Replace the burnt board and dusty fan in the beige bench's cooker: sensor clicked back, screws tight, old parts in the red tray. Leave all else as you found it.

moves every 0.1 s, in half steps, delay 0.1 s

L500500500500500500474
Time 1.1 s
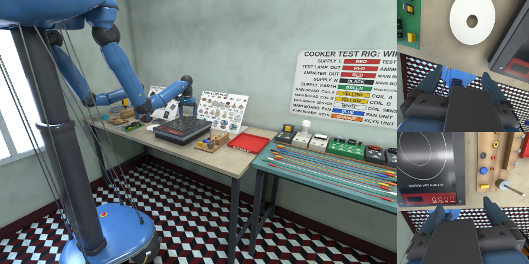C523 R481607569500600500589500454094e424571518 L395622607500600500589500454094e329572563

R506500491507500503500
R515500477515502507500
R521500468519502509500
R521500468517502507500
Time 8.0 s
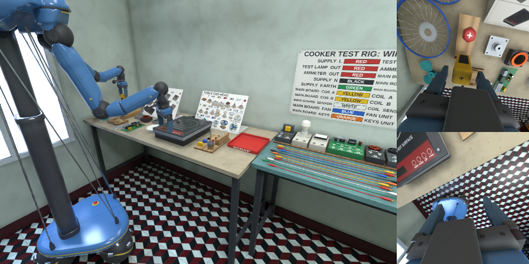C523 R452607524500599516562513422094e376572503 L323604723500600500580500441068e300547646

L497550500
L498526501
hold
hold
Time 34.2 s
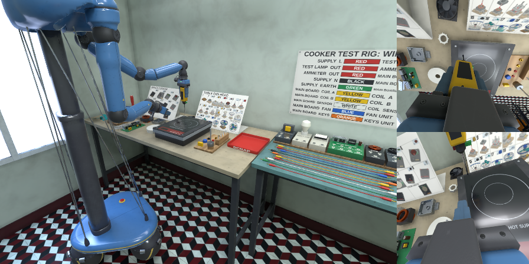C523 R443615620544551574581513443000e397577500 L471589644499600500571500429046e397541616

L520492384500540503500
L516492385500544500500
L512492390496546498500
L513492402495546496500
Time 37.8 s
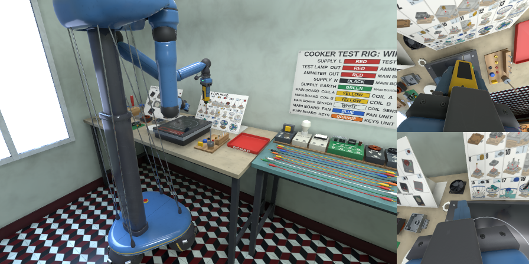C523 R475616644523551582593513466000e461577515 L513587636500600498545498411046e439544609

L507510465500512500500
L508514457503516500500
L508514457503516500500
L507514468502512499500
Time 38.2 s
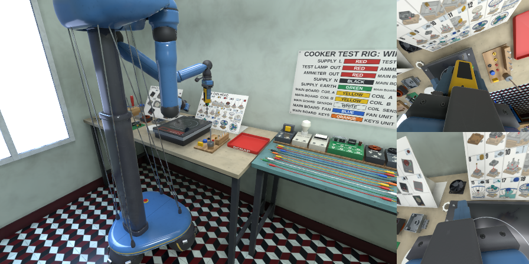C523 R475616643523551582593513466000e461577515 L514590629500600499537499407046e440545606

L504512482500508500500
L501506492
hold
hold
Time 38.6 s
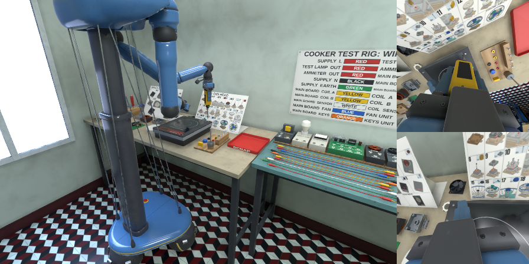C523 R475616643523551582593513466000e461577515 L515593625499600499532500405046e440546603

hold
hold
hold
hold
L504502492
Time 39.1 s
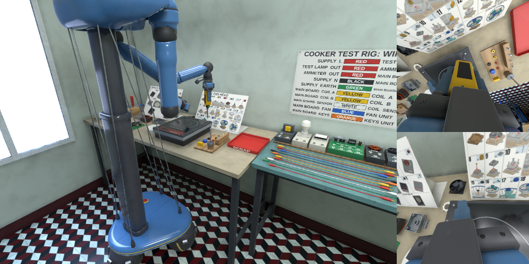C523 R475616643523551583593513466000e461577515 L515592625499600499532499405046e440546603

L507506485
L505508486
L503510493
L500512497
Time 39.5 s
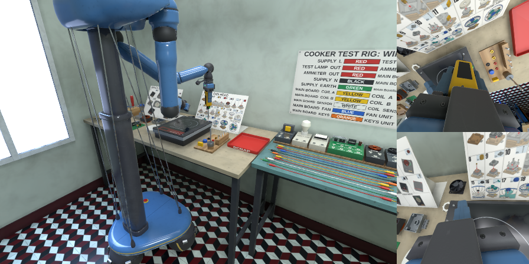C523 R475616644523551582593513466000e461577515 L516594623499600499532500405046e440546602

L500514500
L500516500
L499518498
L500516500
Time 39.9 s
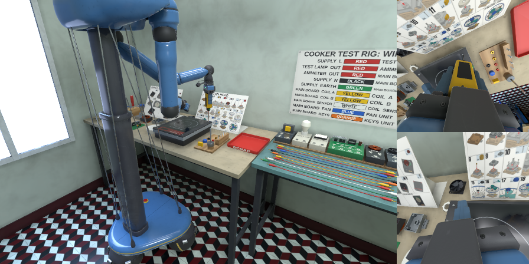C523 R475616643523551582593513466000e461577515 L517598623499600499532500405046e441546602

L500522500
hold
hold
hold
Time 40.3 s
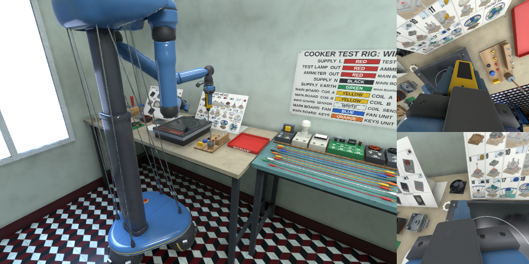C523 R475615643524551583593513466000e461577515 L517598623499600500532500405046e441545602

L500522500
hold
L500520500
hold
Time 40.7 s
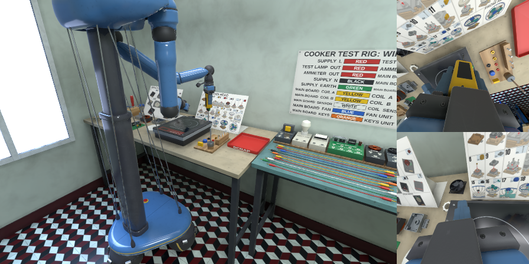C523 R475615643523551583593513466000e461577516 L517598623499600499532500405046e441545602

hold
L500520500
hold
hold
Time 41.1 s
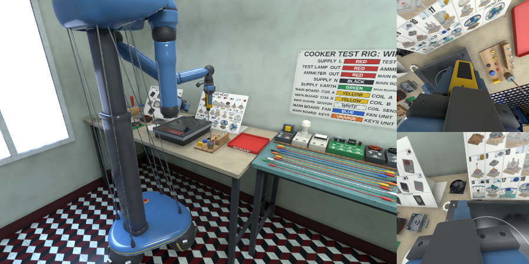C523 R475615643523551583593513466000e461577515 L517597623499600500532500405046e441545602

hold
hold
hold
L500520500
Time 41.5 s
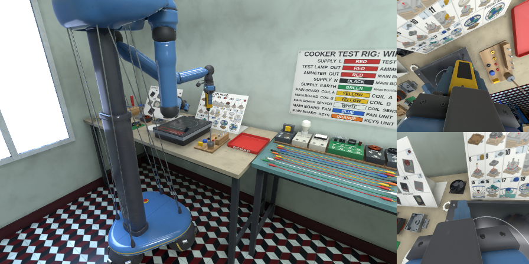C523 R475615643524551583593513466000e461577515 L517597623499600500532500405046e441545602

hold
hold
hold
hold
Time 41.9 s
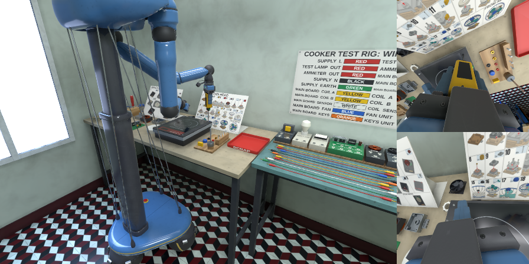C523 R475615643523551583593513466000e461577515 L517597623499600500532500405046e441545602

hold
hold
hold
hold
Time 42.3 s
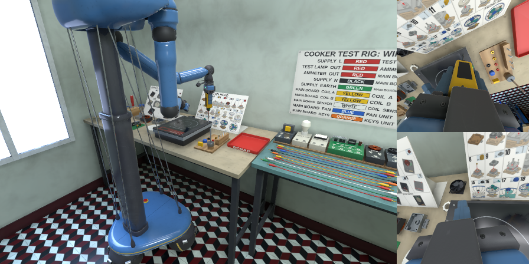C523 R475615643523551583593513466000e461577515 L517597623499600500532500405046e441545602

hold
hold
hold
L498498501
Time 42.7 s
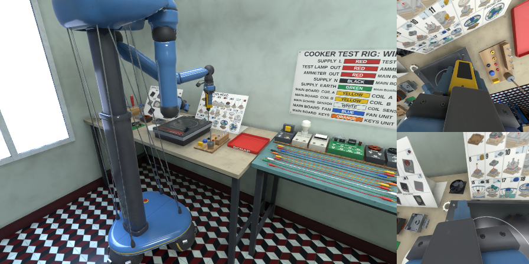C523 R475615643523551583593513466000e461577515 L517597623499600500532500405046e441545602

L498480501
L495468511500498497500
L485468521504496495500
L461478545506492491500
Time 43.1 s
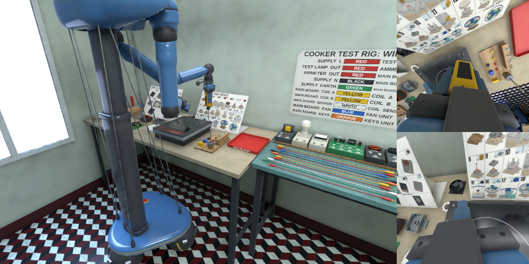C523 R476616644523552582593513466000e461577515 L517594624500600500533500406046e440547602

L440488571508490487500
L422494583508488484500
L412496583509488486500
L404494579511488487500
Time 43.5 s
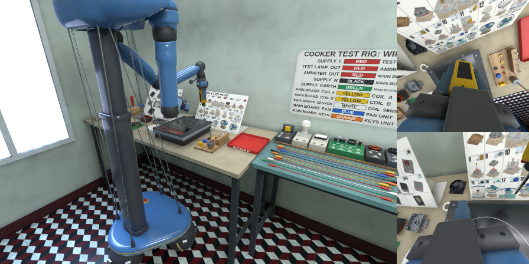C523 R475615643523551583593513466000e461577515 L504591637510599505540501408046e428556605

L401492572510488490500
L396492565510488493500
L393492560510490493500
L388494557509492496500
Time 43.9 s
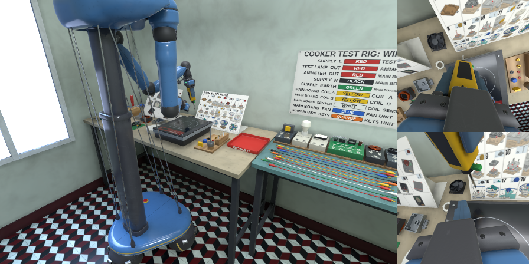C523 R475616644523551583593513466000e461577515 L482590654517597514548504412046e411566607

L387496555507492500500
L385498553504494502500
L386502550502494503500
L386506550502494506500
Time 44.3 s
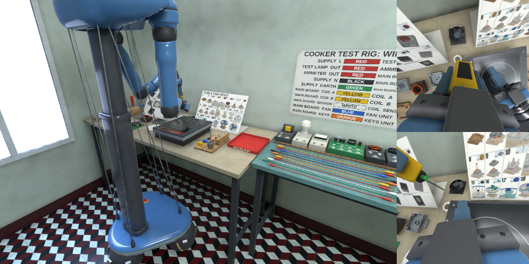C523 R475616643523551583593513466000e461577515 L457589666518596520553507416046e396572605

L387510552500496507500
L387512555499496508500
L389516558496496508500
L391518561493496507500
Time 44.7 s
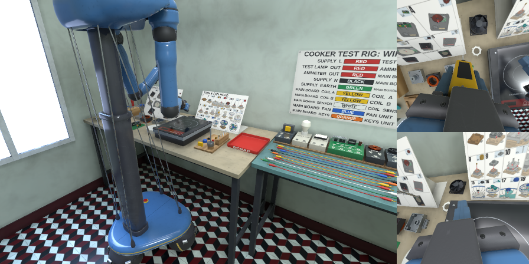C523 R475616643523551583593513466000e461577515 L431591677514597521556510418046e387574605

L394516565493496507500
L395514566493494507500
L395512566492492506500
L395510566492490506500
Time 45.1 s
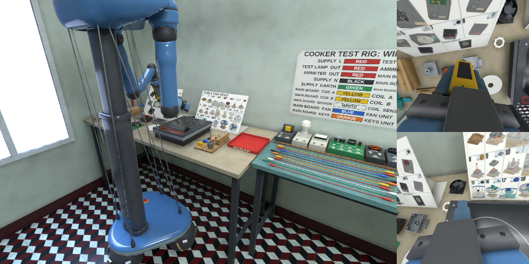C523 R475616644523551583593513466000e461577515 L407595691508598516558508419046e383572612

L395506566492490506500
L393502563494488505500
L391498561495488504500
L389496558494488502500
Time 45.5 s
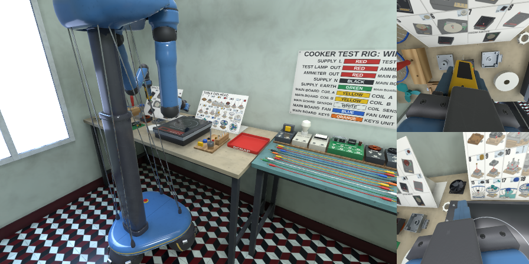C523 R475616644523551582593513466000e461577515 L383597705504599510565505424046e377567624

L385492553492486503500
L382488546494486505500
L383486540495486504500
L387484532494486502500
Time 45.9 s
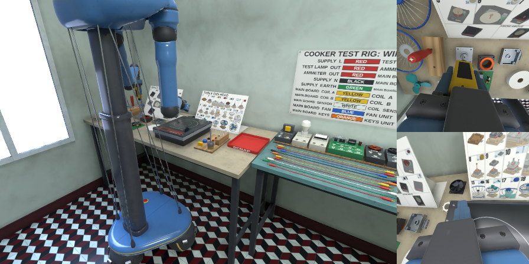C523 R475616644523551582593513466000e461577515 L358597716502600505572502430046e367560637

L394484525494488502500
L407486518497490502500
L427488511498492501500
L447494506498494501500
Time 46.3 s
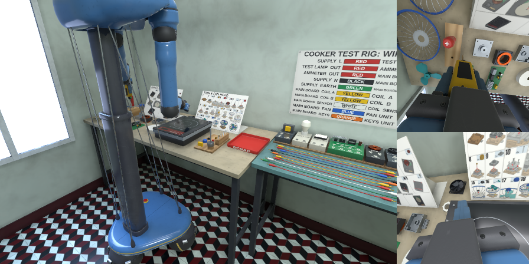C523 R475616644523551582593513466000e461577515 L335595721500600501578500437046e357551646

L468500503498496501500
L486500501
hold
hold
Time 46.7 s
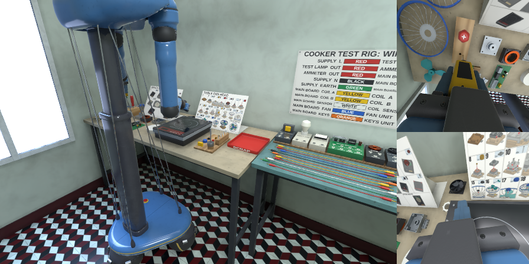C523 R475616644523551582593513466000e461577515 L326595722500600499580500440046e352547648

hold
hold
L500496500
L498498501
L490508503
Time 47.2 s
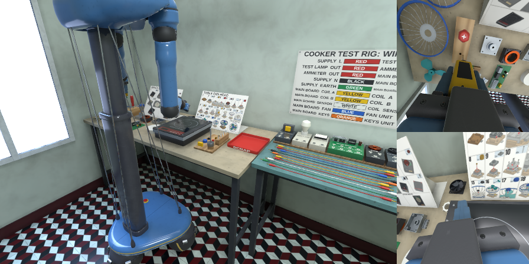C523 R475616644523551582593513466000e461577515 L326595722500600499580500440046e352547648

L479518505
L484522505
L494524502
L500532500
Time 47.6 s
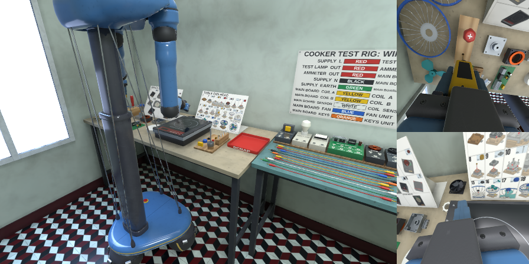C523 R475616644523551582593513466000e461577515 L323599723500600499580499440046e351545649

L502542499
L502550499
L502554499
L500544500
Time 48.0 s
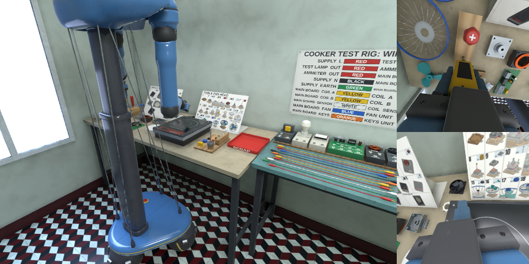C523 R475616643523551582593513466000e461577515 L323610723500600499580500440046e351545649

L500528500
L500512500
hold
hold
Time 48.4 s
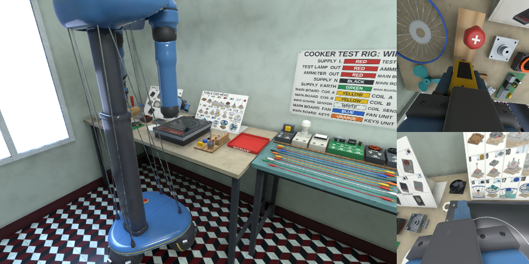C523 R475616644523551582593513466000e461577515 L323616723500600499580500440046e351544650

hold
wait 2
L502494499
hold
L500496500
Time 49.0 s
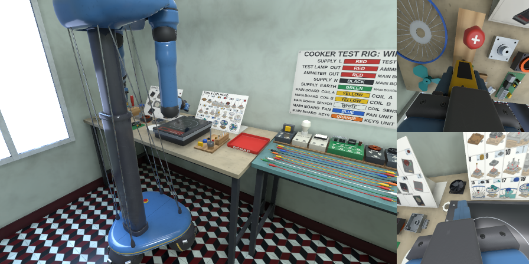C523 R475616644523551582593513466000e461577515 L323616723500600499580500440046e351545649

hold
hold
L500498500500500500522
hold
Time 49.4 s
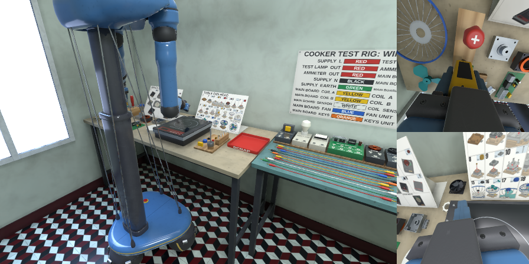C523 R475616644523551582593513466000e461577515 L323616723500600499580500440046e351544650

hold
hold
hold
hold
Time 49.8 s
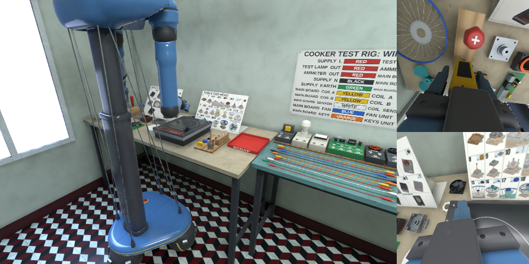C523 R475616643523551583593513466000e461577515 L323616723500600499580500440068e351544650

R508502487494504502540 L500486497
R524508465484508505540 L500460500
R537514436469512512540 L500434500500500500526
R543518402455516520540 L500416497
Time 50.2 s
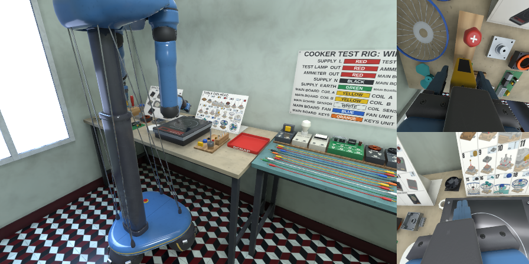C523 R479617638525559576591512461008e461577514 L323610724500600499580500440068e351545649

R539518380447514526540 L503416498
R531516372443508531540 L508432497
R526514380444504535540 L529456492503496500500
R530512394446504541536 L562478483508492504500
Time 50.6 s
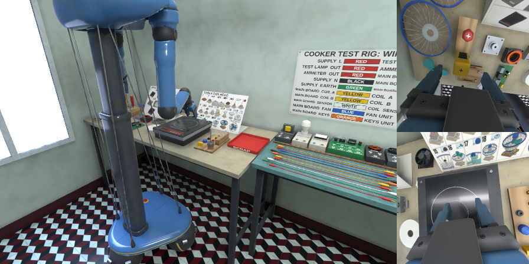C523 R487621612515588545585512449065e459576509 L325593723500600500580500440094e351546649

R528512416453502541500 L588496468509492506500
R520516436461500535500 L606508455510492503500
R513520456473500524500 L612514443508490501500
R505524476487500512500 L608518434508492501500
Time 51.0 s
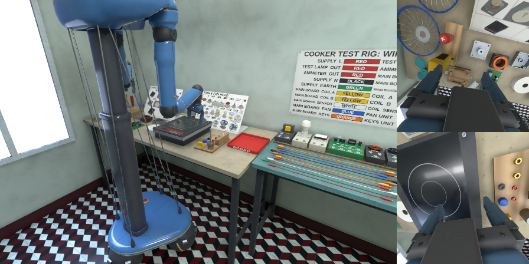C523 R492624595488598515580518443094e459577516 L345593715496600508584507446094e361558639

R500522490494500505500 L603522428506494498500
L598524424505496496500
L597528422504498495500
L595532419500500493500
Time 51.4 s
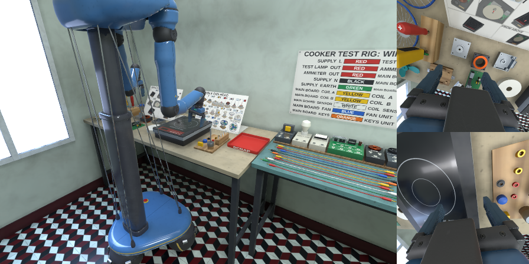C523 R492627593485598511580519442094e460577519 L368597699496599513586510450094e372569621

L592532416495500494500
L593534413495502494500
L590538410493504493500
L585538409491506491500
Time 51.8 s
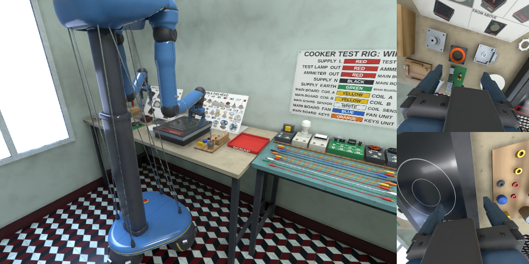C523 R492627593485598511580518442094e460577519 L388604681501599511586505449094e377575603

L585538409490506493500
L586538408490506493500
L586536408490508493500
L589534408488508494500
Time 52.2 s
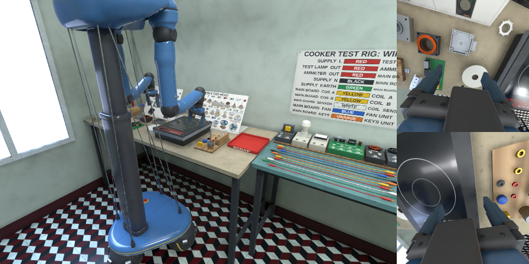C523 R492627593485598511580518442094e460577519 L407612661506600504584497445094e376577589

L592530412488506494500
L595526414490504493500
L595524416490504493500
L591520422490504493500
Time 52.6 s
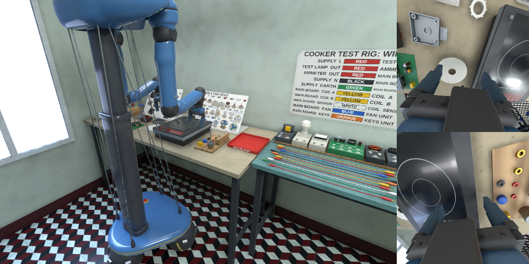C523 R492627593485598511580518442094e460577519 L428618642509599496581490442094e374577583

L581522431491502491500
L567526446493500493500
L548528460
L528528477498500497500
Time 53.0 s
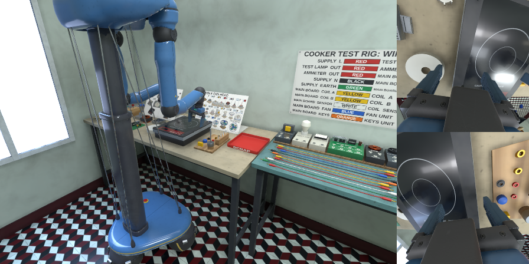C523 R492627593485598511580518442094e460577519 L444623628513599490580484442094e375577584

L512522489
hold
hold
L500500500
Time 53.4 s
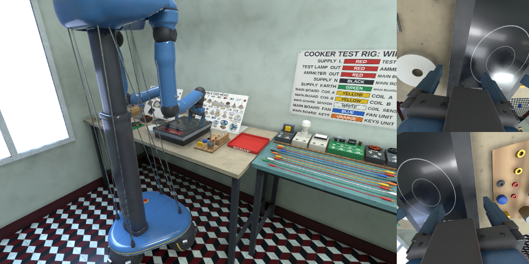C523 R492627593485598511580518442094e460577519 L446627626514598490579483442094e375577584

hold
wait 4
L500502500
hold
hold
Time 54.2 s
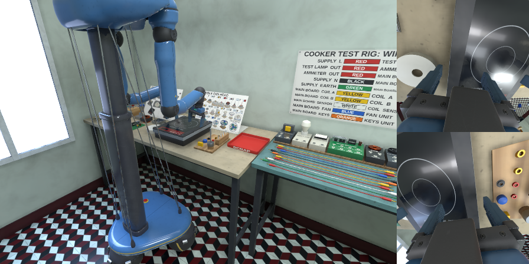C523 R492627593485598511580518442094e460577519 L446627626514598490579482442094e375577584

hold
R497512500 L502512499499502498500
R494526499499500498500 L503526498
R493532500 L505532496
R492532503 L506532495
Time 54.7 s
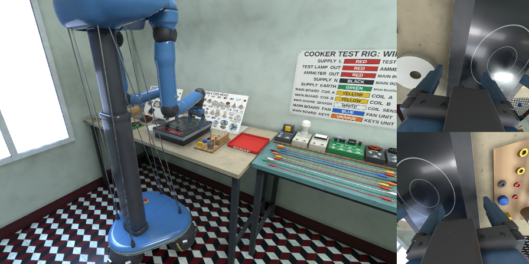C523 R492630593485598510580518442094e460577518 L447630626515598489579482441094e375577584

R492524506 L508524494
R492514506 L509514491
R490506507 L510506490
R487502509 L513500491
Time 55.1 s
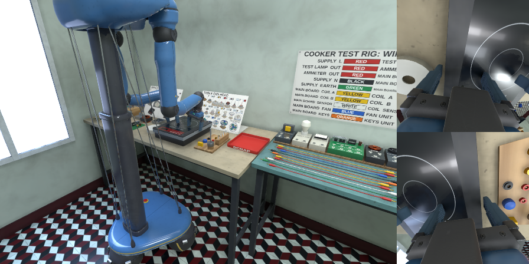C523 R490636594486598510580518442094e460577518 L449636625515598489579482441094e375577584

R485500511 L515500489
R482498513 L518498487
R481498514 L519498486
hold
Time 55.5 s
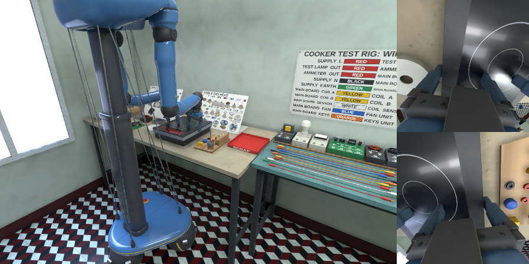C523 R489636595487599509580515442094e460577518 L450636624514599490579483442094e376577585

hold
R481492514 L519494486
R481488514 L519488486
R482480516 L521482488
R482476516 L521476488
R482480516 L521480488
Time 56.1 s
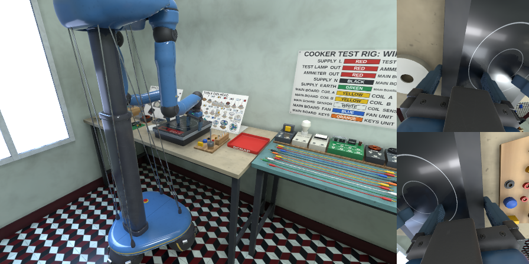C523 R489635595487599508580515442094e460577518 L449635624513599489579483442094e375577585

R482486516 L521486488
hold
hold
hold
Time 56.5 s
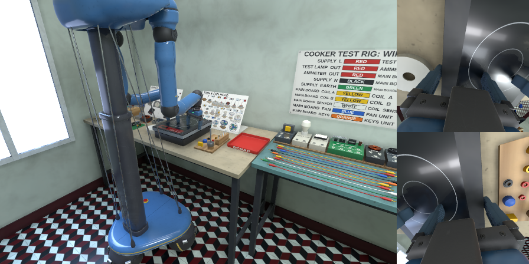C523 R489633595487599509580515442094e460577518 L449633624513599489579483442094e376577585

R483472515 L521472488
R483450517 L521452488
R485436523 L523438494
R486428535 L525430507
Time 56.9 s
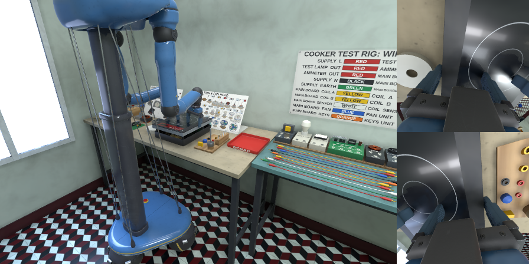C523 R489627595487599508580515442094e460577519 L449627624513599489579483442094e376577585

R495422561507498503500 L533424533
R504420584510498500500 L544422557504500495500
R509422595515498497500 L551422567509502489500
R510426592520500493500 L550426565514502485500
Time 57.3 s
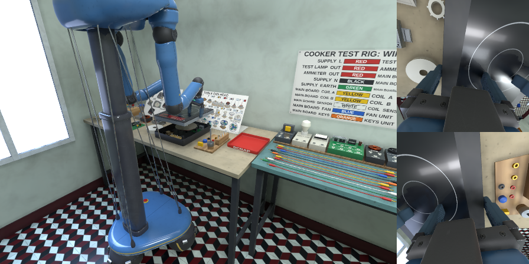C523 R492612606489599511580515442094e465577528 L453612635515599492579483441094e383576591

R502438575516498495500 L543438546511502487500
R495452555512498499500 L533452525506500491500
R487470534 L526472506
R482484520 L521486492
